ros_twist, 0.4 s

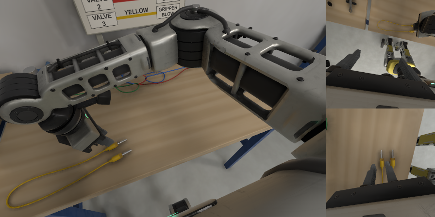R 342 58 69, 10 -27 -96, -93 -35 0, 26. L 199 277 351, 0 0 -100, 0 -100 0, 110. Base. Head -20 52. Camera 111 -26 433, 58 -21 -78, -34 -94 0

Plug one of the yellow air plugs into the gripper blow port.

right_twist: {linear: {x: -0.001, y: -0.002, z: -0.086}, angular: {x: 0.00, y: 0.00, z: 0.00}}
right_gripper: {position: 0.026}
left_twist: {linear: {x: 0.000, y: 0.000, z: 0.000}, angular: {x: 0.00, y: 0.00, z: 0.00}}
left_gripper: {position: 0.110}
cmd_vel: {linear: {x: 0.000, y: 0.000}, angular: {z: 0.000}}
head: {pan: 0.00, tilt: 0.00}
